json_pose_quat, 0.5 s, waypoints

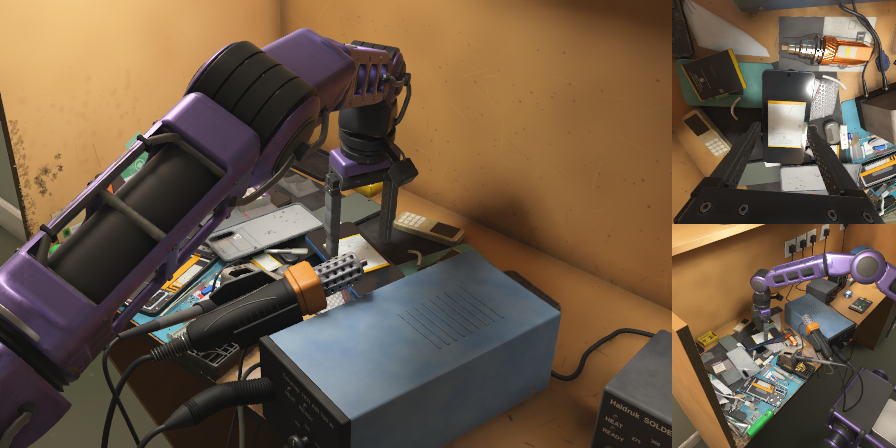R 672 188 838, 2 7 -100, -93 36 1, 67. Camera -68 -455 1493, 62 57 -54, 68 -73 1
{"arm": {"position": [0.672, 0.188, 0.838], "rotation": [0.027, -0.567, 0.823, 0.023], "gripper": 0.067}}

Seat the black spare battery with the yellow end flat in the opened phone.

{"arm": {"position": [0.710, 0.140, 0.854], "rotation": [0.071, -0.299, 0.952, 0.013]}}
